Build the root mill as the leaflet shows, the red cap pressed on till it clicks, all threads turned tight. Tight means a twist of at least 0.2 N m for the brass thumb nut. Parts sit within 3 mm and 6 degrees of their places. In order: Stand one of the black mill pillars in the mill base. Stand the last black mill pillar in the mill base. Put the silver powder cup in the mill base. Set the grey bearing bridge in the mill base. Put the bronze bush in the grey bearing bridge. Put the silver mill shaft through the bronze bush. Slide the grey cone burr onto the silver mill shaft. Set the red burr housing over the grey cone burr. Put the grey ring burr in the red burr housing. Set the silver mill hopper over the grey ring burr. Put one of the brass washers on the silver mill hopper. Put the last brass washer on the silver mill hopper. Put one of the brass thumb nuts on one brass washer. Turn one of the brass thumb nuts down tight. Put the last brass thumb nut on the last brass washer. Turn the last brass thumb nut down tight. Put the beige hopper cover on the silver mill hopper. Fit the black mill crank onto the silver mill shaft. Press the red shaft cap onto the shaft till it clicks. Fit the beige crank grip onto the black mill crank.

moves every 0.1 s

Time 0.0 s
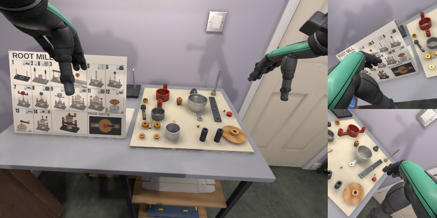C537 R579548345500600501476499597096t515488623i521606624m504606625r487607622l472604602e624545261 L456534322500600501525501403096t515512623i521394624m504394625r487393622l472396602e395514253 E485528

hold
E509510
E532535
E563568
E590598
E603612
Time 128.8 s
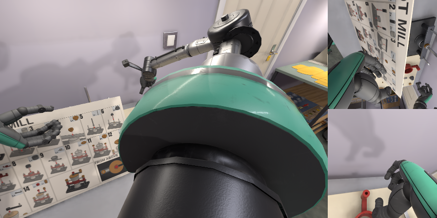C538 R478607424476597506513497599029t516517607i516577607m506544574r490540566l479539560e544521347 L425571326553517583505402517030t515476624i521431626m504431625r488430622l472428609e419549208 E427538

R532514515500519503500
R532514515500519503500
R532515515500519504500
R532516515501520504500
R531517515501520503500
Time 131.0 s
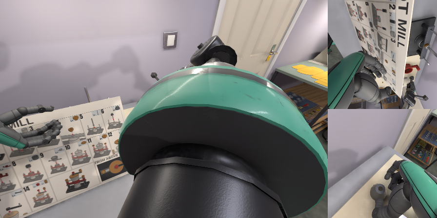C538 R510634440474593525571500570029t516517607i516577607m506544574r490540566l479539560e537536351 L425571326553517583505402517030t515476624i521431626m504431625r488430622l472428609e419549208 E427538

R500505499
R500506499
R500505500
R500505500
R500505500
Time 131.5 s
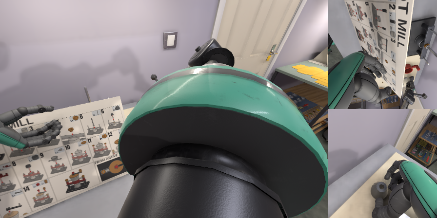C538 R510637440475593525571500571029t516517607i516577607m506544574r490540566l479539560e536538351 L425571326553517583505402517030t515476624i521431626m504431625r488430622l472428609e419549208 E427538

R500506499
R500506500
R500505500
R500505500
R500505500
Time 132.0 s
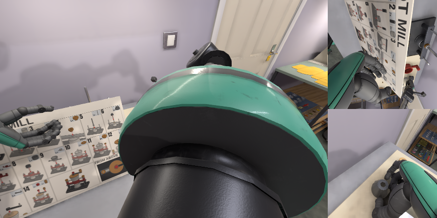C538 R510640440475593525571500570029t516517607i516577607m506544574r490540566l479539560e535540352 L425571326553517583505402517030t515476624i521431626m504431625r488430622l472428609e419549208 E427538

R500505499
R500504500
R500500500
hold
hold
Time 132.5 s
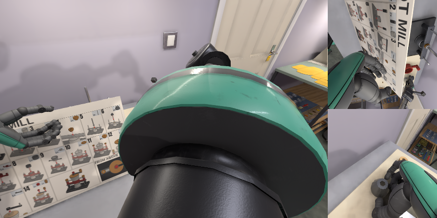C538 R510641440474593525571500571029t516517607i516577607m506544574r490540566l479539560e535541352 L425571326553517583505402517030t515476624i521431626m504431625r488430622l472428609e419549208 E427538

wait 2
Rt499500500
Rt500504500i500496500
Rt500505499i500495500
Rt500505500
Ri501495500
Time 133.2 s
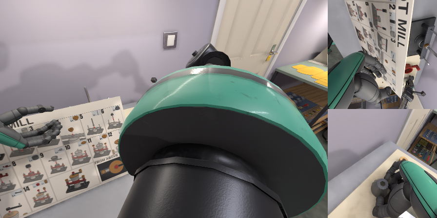C538 R510641440474593525571500571023t516520606i517573607m506544574r490540566l479539560e535541352 L425571326553517583505402517030t515476624i521431626m504431625r488430622l472428609e419549208 E427538

Rt500498500i501495500
Ri501495500
Rt500503499i500497499m500500499
Rt501512497i501492496m500500497r500500497l500500497
R499501500t501517495i502487494
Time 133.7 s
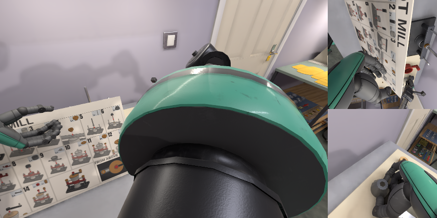C538 R510641440474593525571500571021t516521606i517569607m506544573r490540565l479539559e535541352 L425571326553517583505402517030t515476624i521431626m504431625r488430622l472428609e419549208 E427538

Rm500500497r500500497
Rt502517495i503484493m500500497r500500497l501500498
R500502500m500500497l501501498
Rm500500497r500500497l501501498
Rt501517494m500500497r500500497l500500498
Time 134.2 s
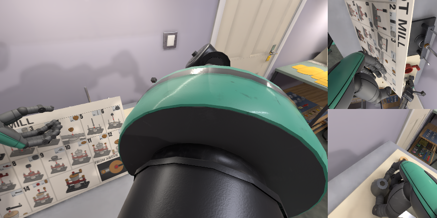C538 R510641440474593525571500571020t517522607i517569608m507544568r490540560l479540555e534541352 L425571326553517583505402517030t515476624i521431626m504431625r488430622l472428609e419549208 E427538

hold
Rm500500497r500501498l500500498
hold
hold
Rm500501498r500501499l500501499
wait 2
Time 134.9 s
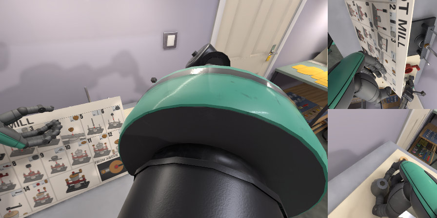C538 R510641440474593525571500571020t517522607i517569608m507545562r490542556l478542551e534541352 L425571326553517583505402517030t515476624i521431626m504431625r488430622l472428609e419549208 E427538

Rr499501499l500501499
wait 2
R500498500
R500496501
R500491501
R500487500
R500487499
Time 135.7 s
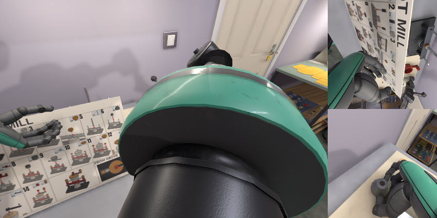C538 R510638439475593525571500571020t517522607i517569608m507545562r490542556l478542551e536539351 L425571325553517583505402517030t515476624i521431626m504431625r488430622l472428609e419549208 E427538

R500490499
R500494500500501500500
hold
R500499500
hold
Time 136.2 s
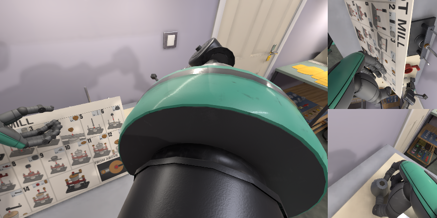C538 R510636440475593525572500570020t517522607i517569608m507545562r490542556l478542551e536538351 L425571325553517583505402517030t515476624i521431626m504431625r488430622l472428609e419549208 E427538

R500498499
R499492499
R496485498500499500500
R490477495500494500500
R484473490500489500500
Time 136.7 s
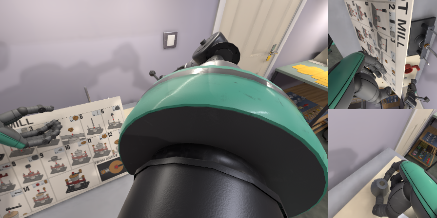C538 R507629438474593524568500574020t517522607i517569608m507545562r490542556l478542551e538534351 L425571325553517583505402517030t515476624i521431626m504431625r488430622l472428609e419549208 E427538

R478470487500485500500
R474471486500482500500
R472473486500480500500
R472474485500480500500
R471475485500480501500
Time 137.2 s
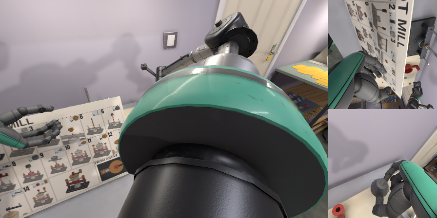C538 R493615431468593515541499591020t517522607i517569608m507545562r490542556l478542551e544523347 L425571326553517583505402517030t515476624i521431626m504431625r488430622l472428609e419549208 E427538

R470476485500480501500
R469477484500481501500
R469478484500481500500
R468479484499480500500
R468479484499480501500
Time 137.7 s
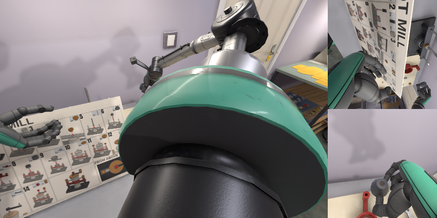C538 R477604423464593503507500600020t517522607i517569608m507545562r490542556l478542551e545516345 L425571326553517583505402517030t515476624i521431626m504431625r488430622l472428609e419549208 E427538

R468480483500480501500
R468480483500481501500
R468480484500481500500
R467480484500480500500
R467480484500480501500
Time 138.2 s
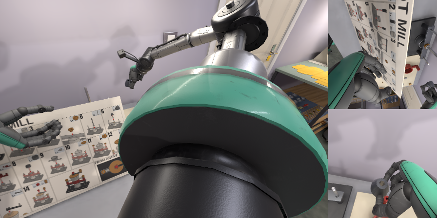C538 R460594414465593491472499596020t517522607i517569608m507545562r490542556l478542551e544515345 L425571326553517583505402517030t515476624i521431626m504431625r488430622l472428609e419549208 E427538

R467479484500480501500
R468479484500480501500
R468479483500480500500
R467480483500480500500
R466480483499480500500
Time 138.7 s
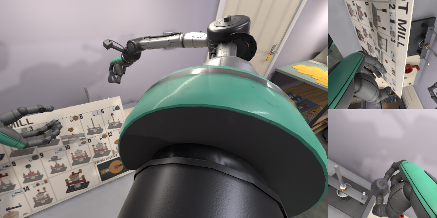C538 R444584405470593479441499581020t517522607i517569608m507545562r490542556l478542551e543523348 L425571326553517583505402517030t515476624i521431626m504431625r488430622l472428609e419549208 E427538

R466481484499481500500
R466483484500481501500
R465487483500481501500
R464491482500481501500
R465499483500485500500
